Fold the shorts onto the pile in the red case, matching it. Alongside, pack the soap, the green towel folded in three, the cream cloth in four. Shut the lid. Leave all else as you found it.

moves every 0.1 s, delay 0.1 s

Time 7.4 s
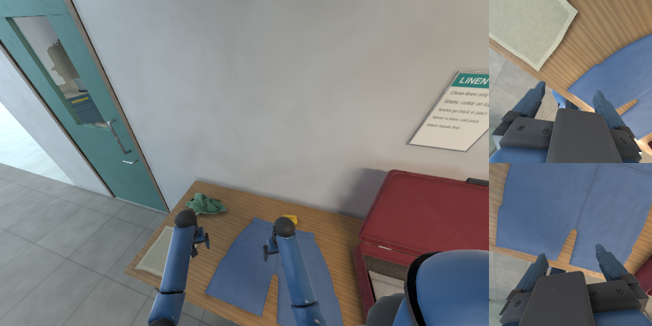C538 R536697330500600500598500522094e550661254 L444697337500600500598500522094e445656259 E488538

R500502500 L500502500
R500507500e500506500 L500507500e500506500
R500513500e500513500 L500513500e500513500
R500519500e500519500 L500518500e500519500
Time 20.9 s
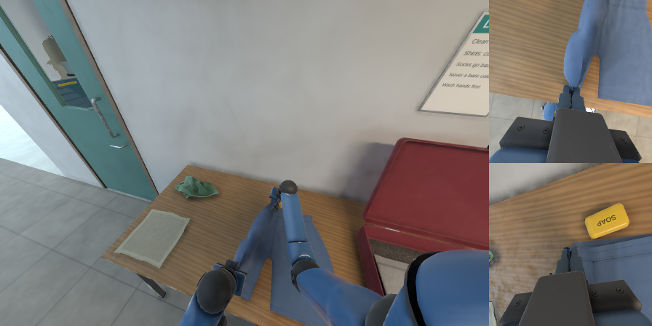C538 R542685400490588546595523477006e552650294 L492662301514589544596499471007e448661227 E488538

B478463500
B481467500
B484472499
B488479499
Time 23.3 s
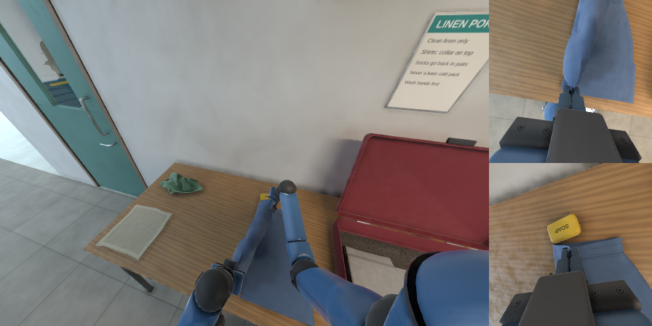C538 R540685400490588546595523477006e549650295 L491662302514589544596499471007e446661227 E488538

R493500503 L493501502 B496494500
R493500503 L492501502 B496493500
R491500502 L491500502 B496492500
R490500502 L490500503 B495492500
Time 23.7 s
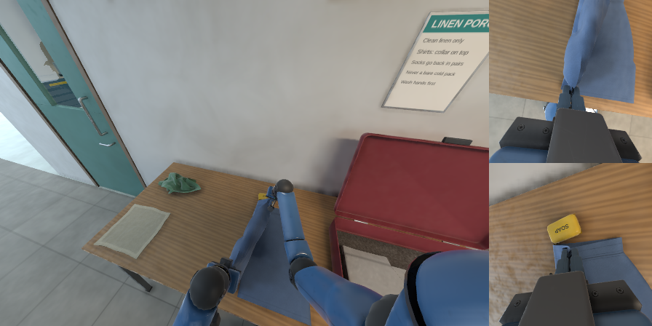C538 R537685401490588546595523477006e548649296 L487662303514589544596499471007e445661226 E488538

R490501504 L490501503 B494491500
R489501504 L489501503 B494490500
R489500503 L488500503 B494490500
R489501504 L488500503 B494490500
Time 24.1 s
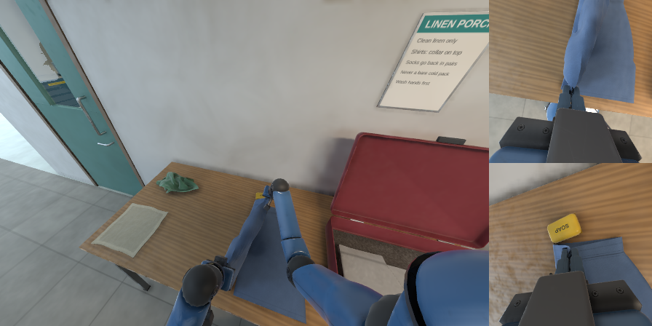C538 R532685403490588546595523477006e546648297 L482662305514589544596499471007e445661225 E488538

R487501504 L487500503 B494489500
R486500504 L486500504 B493488500
R486500505 L486501505 B493487500
R486500504 L486501504 B493487500
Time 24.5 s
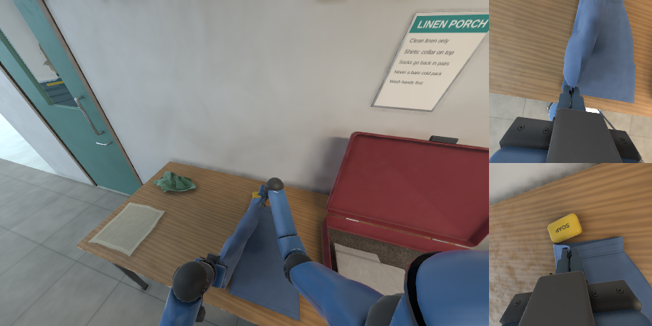C538 R526685404490588546595523477006e544647299 L477662306514589544596499471007e445661223 E488538

R485500504 L485500504 B492486500
R485501505 L484500504 B492486500
R484500505 L484500504 B492486500
R484501505 L484500504 B492486500
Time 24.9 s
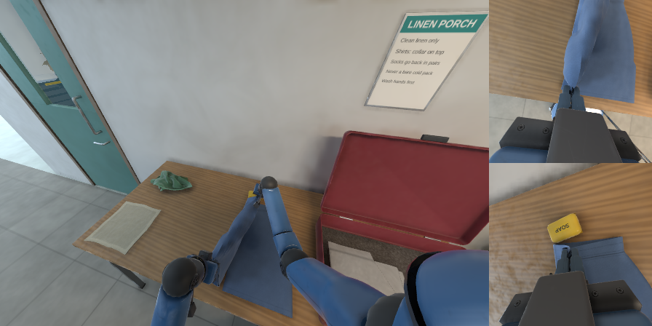C538 R519685406490588546595523477006e541645302 L470662308514589544596499471007e445661223 E488538

R483501505 L483501505 B491486500
R483500505 L484501505 B491486500
R484500505 L484500505 B492485500
R484500505 L483500505 B492485500
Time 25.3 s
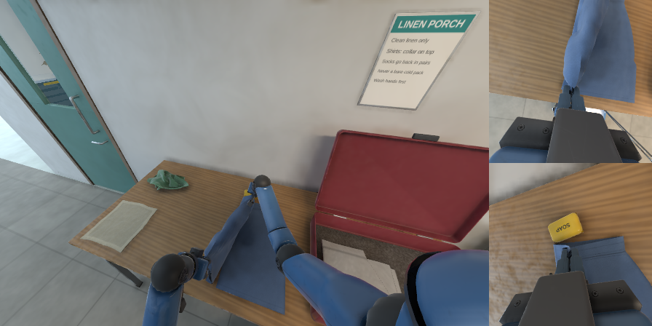C538 R512685409490588546595523477006e538642304 L462662310514589544596499471007e446661224 E488538

R483501506 L483500505 B492485501
R483501506 L484501505 B491485500
R483500505 L483501505 B491485500
R484500504 L483500504 B491486500
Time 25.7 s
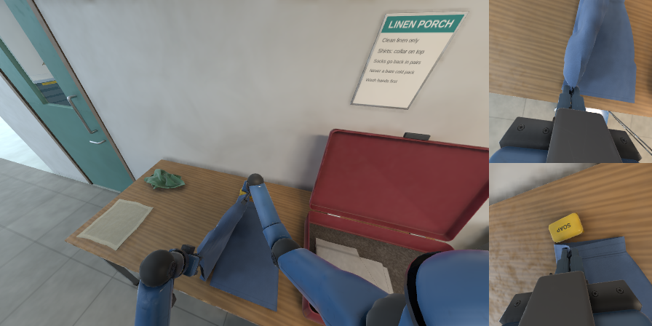C538 R504685411490588546595523477006e534639307 L455662313514589544596499471007e446661225 E488538

R484500505 L484500504 B492486500
R484501505 L484500505 B492486500
R484501505 L484501505 B492486500
R485501505 L484501505 B492486500
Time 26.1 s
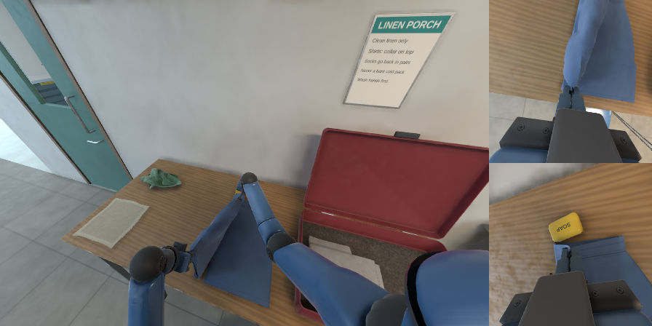C538 R497685413490588546595523477006e530635311 L448662315514589544596499471007e446661228 E488538

R485500505 L485500504 B493487500
R486500504 L486500503 B493487500
R486500504 L486500504 B493488500
R486501504 L486501504 B493488500
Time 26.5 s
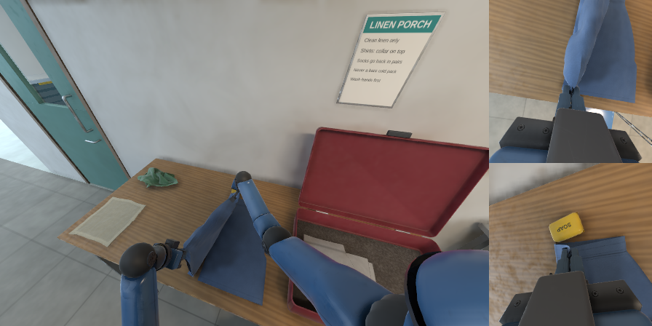C538 R490685415490588546595523477006e526631314 L441662317514589544596499471007e445661231 E488538

R487500505 L487501504 B493488500
R488500504 L487500503 B493489500
R489500503 L488500503 B494490500
R489500503 L489500503 B495490500
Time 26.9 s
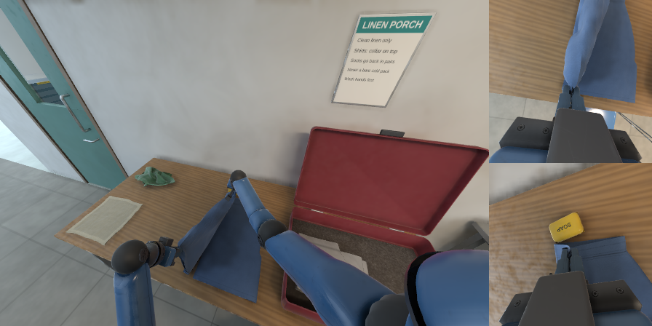C538 R485685417490588546595523477006e522626316 L435662318514589544596499471007e444661233 E488538

R489500503 L489501503 B495491501
R491501503 L491501503 B495492501
R492501503 L492500502 B495493500
R492500502 L492500502 B496493499
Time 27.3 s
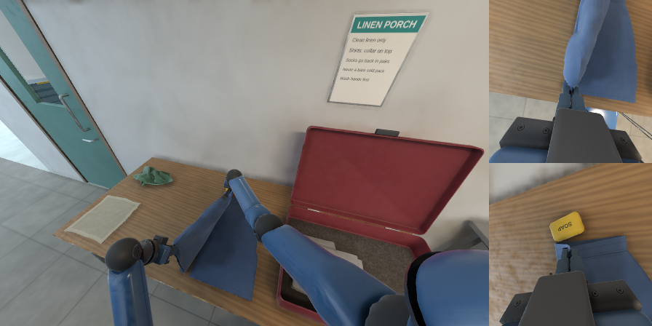C538 R480685418490588546595523477006e519621319 L431662320514589544596499471007e443661235 E488538

R493500502 L493500501 B497494500
R494500502 L494500501 B497494500
R495500502 L494501502 B497495500
R496501501 L495501501 B498496500
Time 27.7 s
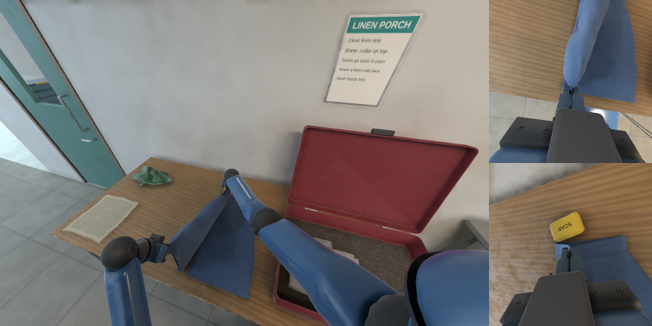C538 R477685419490588546595523477006e517617321 L428662321514589544596499471007e442661237 E488538

R497500501 L497500500 B499497500
L498500500
R499501501 B499499500
L499501500
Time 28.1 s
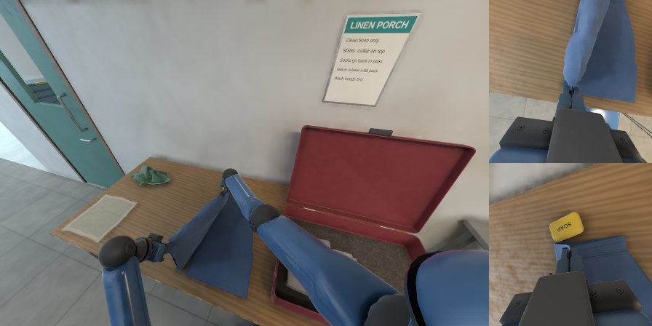C538 R476685419490588546595523477006e516615322 L427662321514589544596499471007e441661237 E488538

R499500500
hold
hold
hold
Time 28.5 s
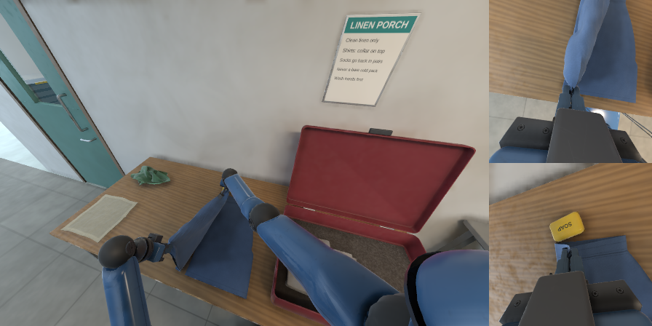C538 R476685419490588546595523477006e516614322 L427662321514589544596499471007e442661237 E488538

hold
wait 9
R502502500500500501500 L509501497500500501500
R503503499501499502500 L518501494500500503500
R504503499501499503500 L521501493499499503500
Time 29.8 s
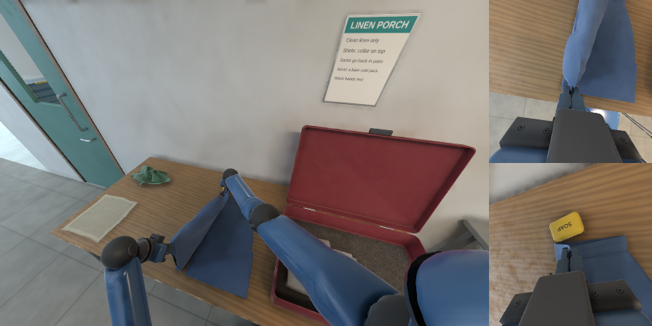C538 R477685419489588547594524477006e517617321 L431663320512589544596501472007e443661235 E488538

R505503499501499503500 L521501493499499503500
R505504500502499503500 L521501493500500503500
R504506499 L520502493499500503500
R504505500501500503500 L520503494499499503500
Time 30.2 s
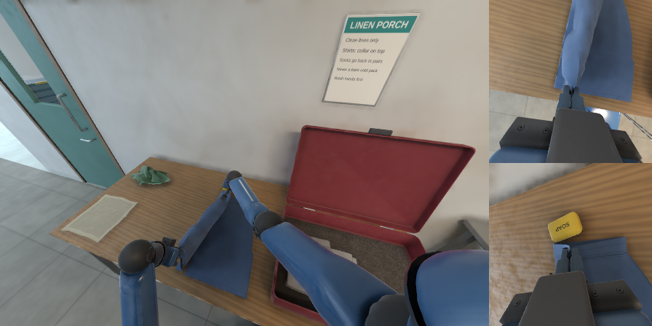C538 R478687419485586548594528479006e520622319 L440663317507590543596506473007e445661231 E488538

R504505500501500503500 L520504494498499504500
R505506499501499503500 L520508493497499504500
R505507499501499503500 L520512493496499504500
R506508499500499503500 L520516494496500505500
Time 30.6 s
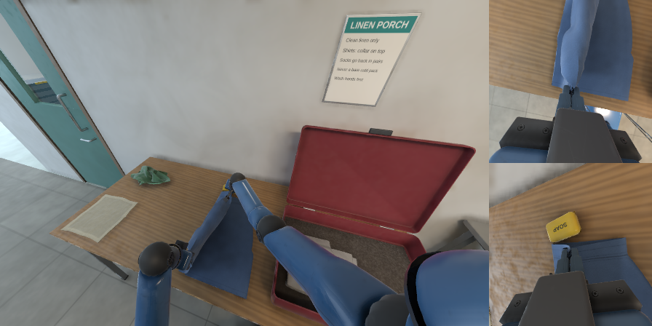C538 R480690419480585549592533480006e523625318 L448666315500592539596510474007e446661229 E488538

R505508500500499503500 L520518494496500505500
R505509499501500503500 L520520493496499505500
R506509499501500503500 L520521493496499505500
R506508499500499503500 L520520493496499504500
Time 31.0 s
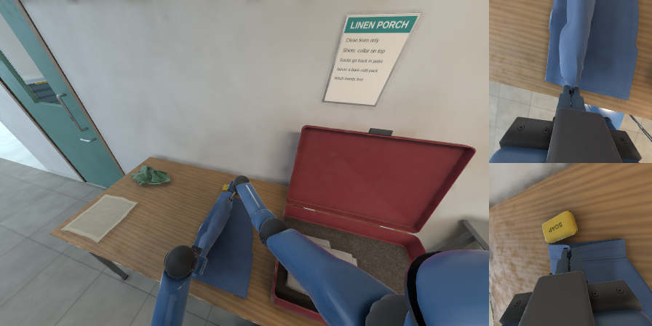C538 R483693418476584549591537481006e525627317 L457675312492594533595517474007e445661227 E488538

R505508499500499503500 L520519494495499504500
R505509499 L519520494495499505500
R505509500501500502500 L518520494496499505500
R505508500501499502500 L518520494496499504500
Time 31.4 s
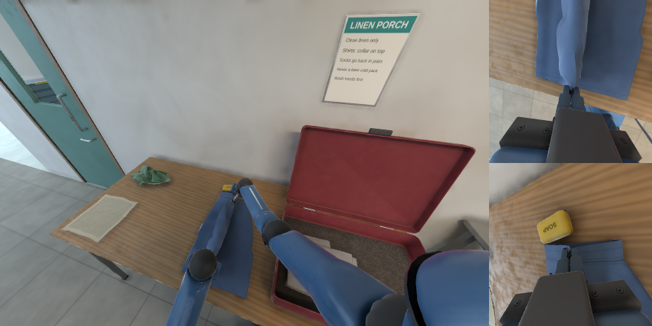C538 R485696418473583549590540482006e527629316 L466683309485595526594522475007e446661228 E488538

R505508499500499502500 L518519494496499504500
R505508500500500502500 L517519494496499504500
R505508500500500503500 L517519495496500504500
R504508500 L517518495496500504500
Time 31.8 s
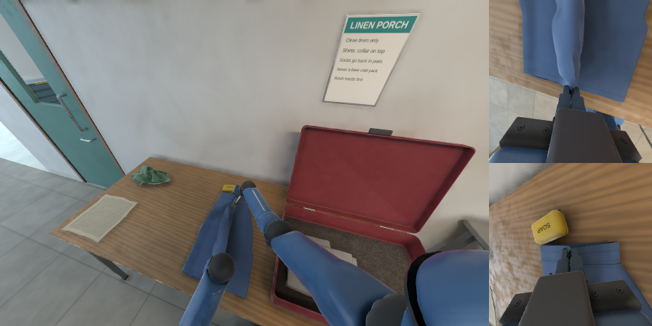C538 R487700418469582549588544483006e529629317 L473691307478596520593527474007e447661231 E488538

R504508499500499502500 L516518495496499504500
R503507499501499502500 L515517495496499503500
R503506499501500502500 L515516495497499503500
R503506499500500502500 L514516495497500503500
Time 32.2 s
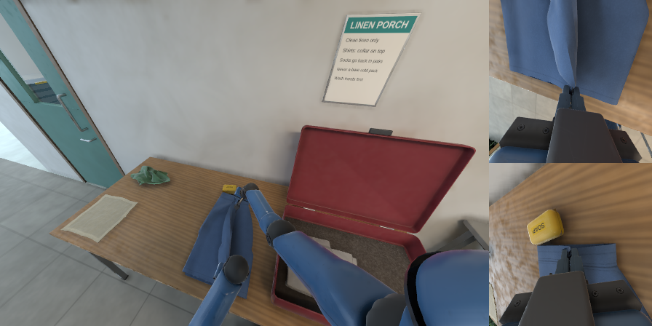C538 R489703418466581549587546484006e530629317 L480699305472595514592531474007e450661234 E488538

R504506500500499502500 L514516496497500503500
R504507500500499502500 L514516496497499503500
R503506500 L513515496498499503500
R501503500500500501500 L508509497
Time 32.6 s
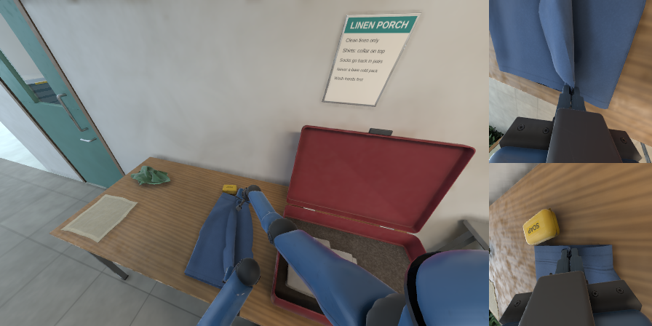C538 R490705418464580548586548485006e531628318 L486705304467594510590534474007e454660237 E488538

R500502499 L502503498499500500500
R500501499
hold
hold
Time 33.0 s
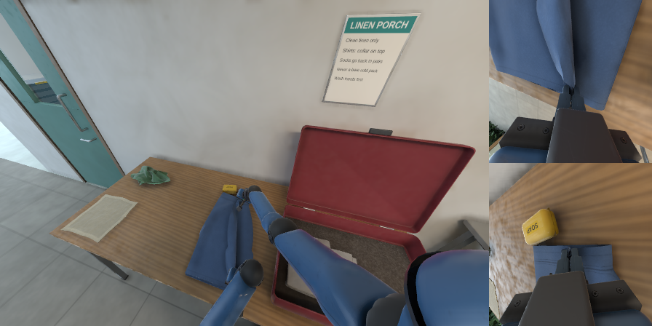C538 R490706418463580548586549485006e532628318 L487706303467594510590534473007e454660237 E488538

hold
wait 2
R500500500501499503511 L500500499500500500510
R501498500502499507512 L501500499500500500512
R502498500503499508500 L502500499
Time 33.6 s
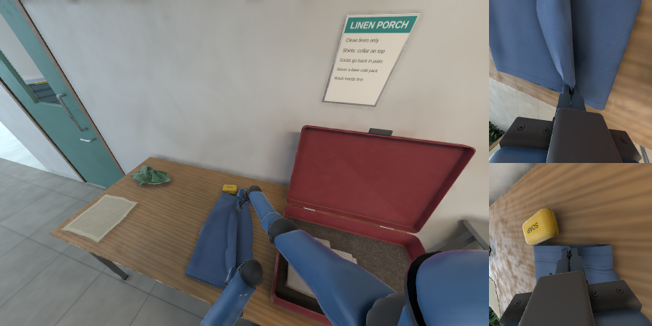C538 R490705417460578548584552486006e533630317 L487706303467594510590534473007e454660237 E488538

R503497500503499508513 L503499499500501500513
R504497499503498509500 L503498499
R504497499504498508508 L503499499500500499505
R506498498503499506500 L504499499499500498500
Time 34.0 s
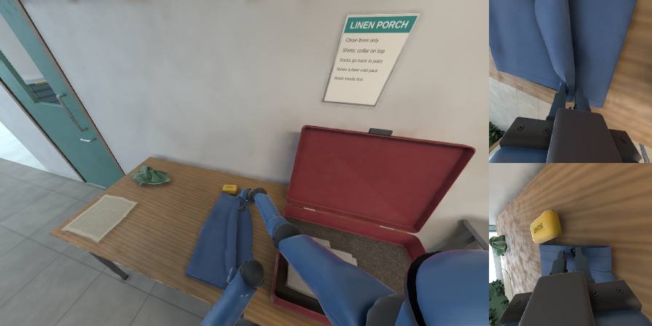C538 R491704417450570551577563490026e537634315 L488705303467594510590534473025e454660237 E488538

R507497498502499505507 L505499498499500498505
R508499496501499504500 L506499498499500497500
R509499496501499503500 L507500498499500496500
R510499497 L508500498499500496500
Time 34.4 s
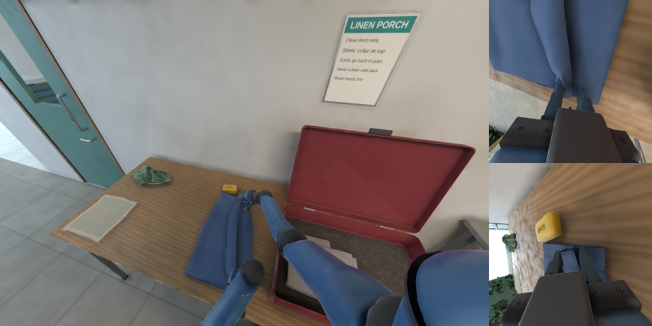C538 R495703416444565552573568493034e540637311 L490705302471595509591530472030e455660238 E488538

R511499497 L508500497499500496500
R511500496 L509500497498500496500
R512501496 L509500497498500496500
R512500497 L508500497499500495500
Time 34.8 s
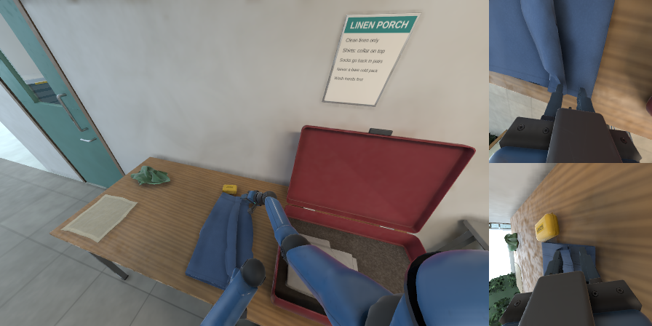C538 R499702415444564552572569493034e543640309 L494704301477597507593524472030e455660238 E488538

R511500496 L507500498499500495500
R509500496 L506499498498500495500
R508499497 L504498499499500496503
R507499498499501498500 L502498499500500496500
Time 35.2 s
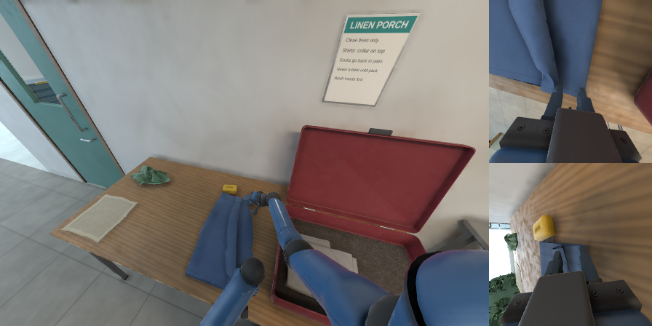C538 R504702413444564552572569493034e545642306 L497703300484599505594516471030e455660238 E488538

R507498498498501496503 L501498499500500495500
R506496498498501495500 L501496500500500495500
R506495497498501495500 L501495500501500496505
R506494497498501495500 L501494500501500496500
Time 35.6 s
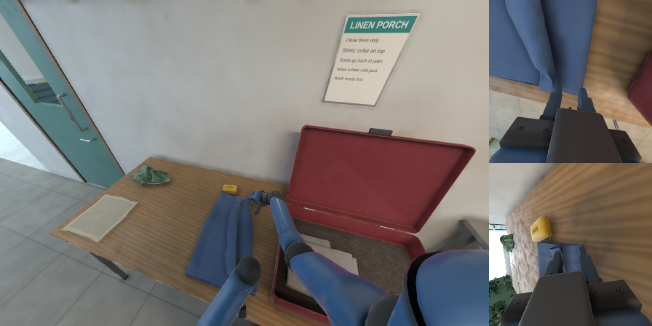C538 R507700412448569551576564491037e545644304 L498702300491599505595510471035e453661237 E488538

R506494497499501495500 L501494500500500496500
R505493497499501495500 L501493500500500496500
R504492497498501496500 L500493500501500496503
R503491498498501496500 L500492500501500497500
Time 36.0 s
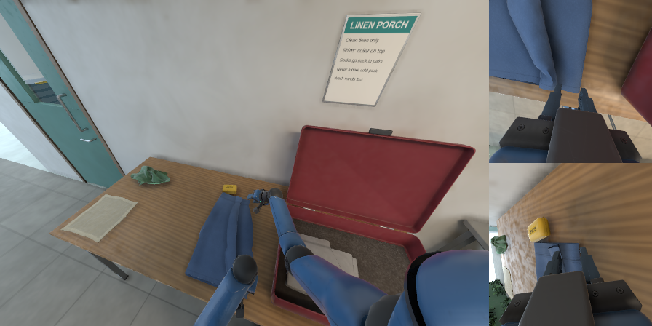C538 R509697411454573550581558488037e545645303 L498699300497600506596505471038e452661235 E488538

R503491497499501495503 L501492500500500497500
R503490497499501496500 L501491500500500496500
R503490498498501496500 L500491500500500496500
R502490498498501496500 L500491500500500497500
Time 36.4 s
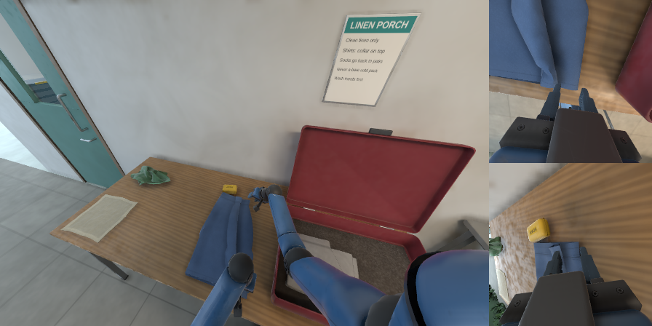C538 R511692410460577549584553486039e544645302 L498694300503600507596499471038e451661235 E488538

R501490498499501496500 L500492500501500497503
R500495498
L500499500
R500501500
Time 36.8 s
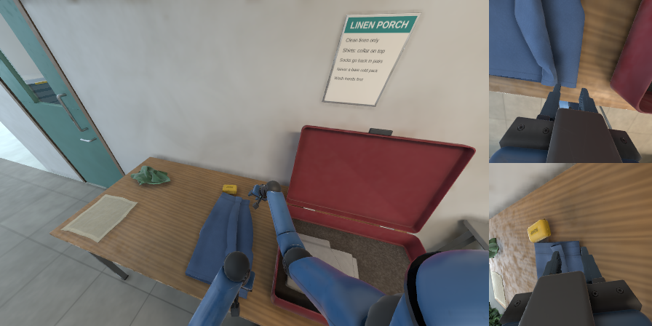C538 R511689409464580549586549484040e544645302 L498692300506600507596496471041e451661235 E488538

hold
hold
hold
R494500499501498497505 L496501505499500500505
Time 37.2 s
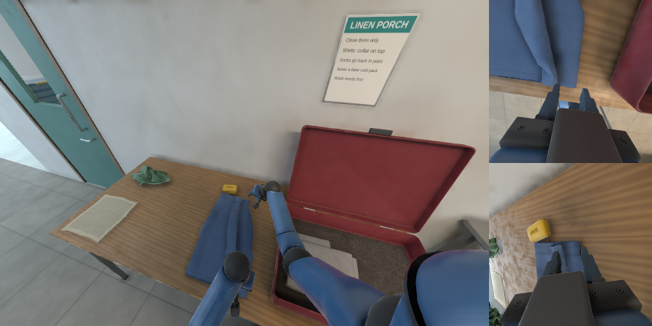C538 R511689409464580549586549484040e544645302 L498691300506600507596496471041e451661235 E488538

R489501498502496493511 L492501512499500501511
R486501498502495491500 L490502516499500501500
R485502498502495491519 L489502516499500501509
R483502498503494490500 L488503516498500501500
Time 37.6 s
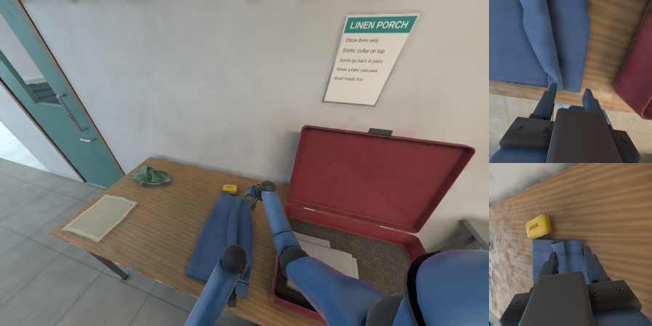C538 R506689409470582549592538491059e540645302 L494692306505600505596497471061e452660239 E488538

R482503497504494489509 L488503517498500502509
R482503497504493488500 L488503517
R481504497504493487509 L489505517499500502509
R481504498504493487500 L490506516498500502500
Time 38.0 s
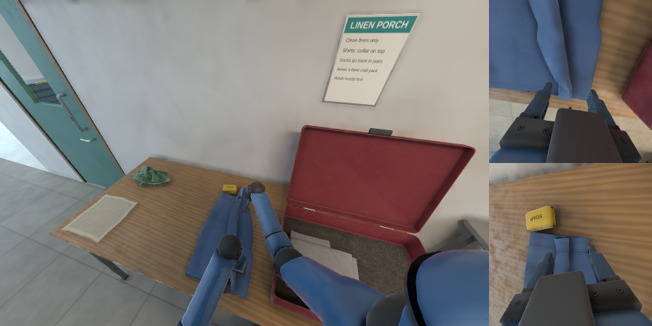C538 R498691407480584551598521503077e534644301 L489693314502600503596498471079e454659244 E488538

R482505499504493488507 L490507514498500502508
R483506499503493488500 L491507512
R484507498503494489500 L493508510499500501500
R485511498502497493500 L494511509
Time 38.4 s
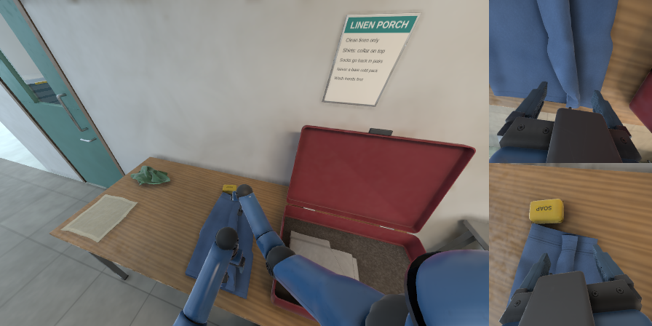C538 R490693407490583554599503514084e528642302 L485696319500600500596500471087e454658248 E488538

R487517498501499497500 L496516507
R489523499 L497521505
R490525499 L497522504
R494516499 L498514502
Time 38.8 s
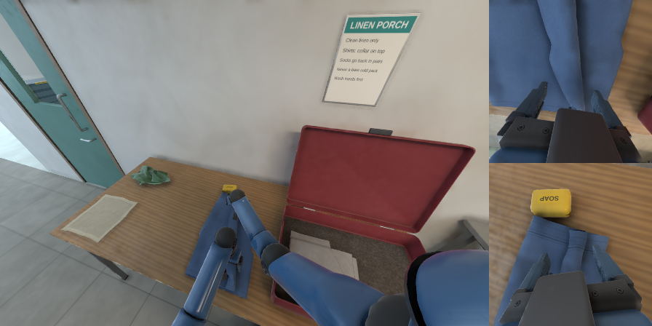C538 R485702406492583555599500515084e525640303 L483704322500600500596500471087e454658249 E488538

L500505500500500500500
hold
hold
L500500500
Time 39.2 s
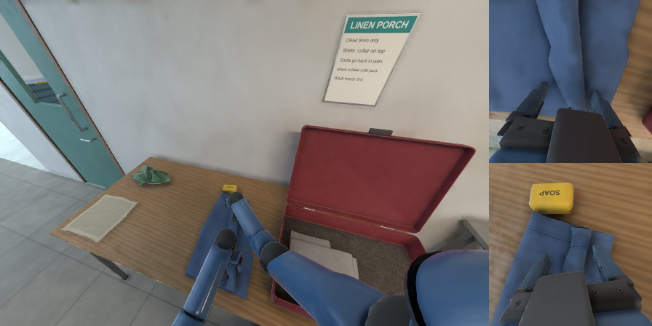C538 R484703406492583555599500515084e524640304 L483705322500600500596500471087e454658249 E488538

hold
R501504501 L500503500
R503509501 L501507500
R505510501 L503508500
R506505501 L505505500
